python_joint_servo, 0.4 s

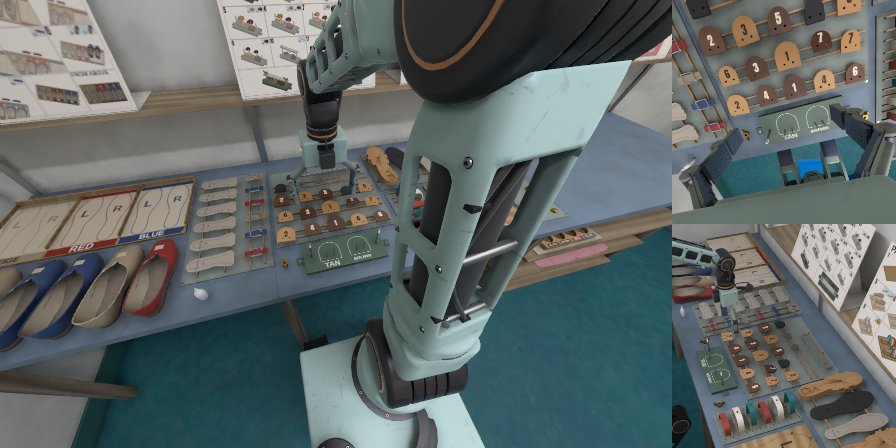R joints 4 8 9 111 -1 62 6, 435 34 161, 0 0 -100, 1 -100 0, 138. Torso joints 236. Base. Camera -5 116 582, 62 -16 -77, -25 -97 0
arm.servo_j([0.064, 0.135, 0.162, 1.930, -0.025, 1.078, 0.100])
arm.gripper.move(0.138)
torso.move(0.236)
base.move(0.000, 0.000, 0.000)

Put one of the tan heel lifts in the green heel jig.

arm.servo_j([0.074, 0.127, 0.172, 1.917, -0.024, 1.098, 0.100])
torso.move(0.206)
